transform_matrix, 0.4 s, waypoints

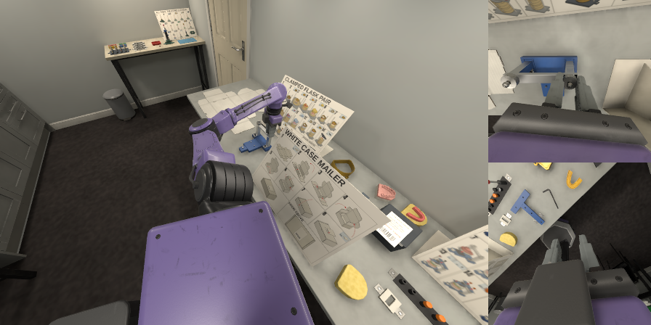R 401 -403 351, 1 0 -100, -29 -96 0, 35. L 352 650 117, 0 0 -100, 7 -100 0, 24. Base. Head 76 52. Camera 69 72 673, 15 60 -79, 97 -25 0
right matrix: 0.958 -0.287 0.007 0.401 -0.287 -0.958 0.002 -0.403 0.006 -0.004 -1.000 0.351; gripper: 0.035
left matrix: 0.997 0.071 -0.002 0.352 0.071 -0.997 -0.002 0.650 -0.002 0.002 -1.000 0.117; gripper: 0.024
base: 0.000 0.000 0.000
head: 1.321 0.905

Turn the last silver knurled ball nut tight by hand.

right matrix: 0.958 -0.287 0.007 0.401 -0.287 -0.958 0.001 -0.402 0.006 -0.003 -1.000 0.352
left matrix: 0.658 0.753 0.001 0.351 0.753 -0.658 -0.004 0.651 -0.002 0.003 -1.000 0.117; gripper: 0.035
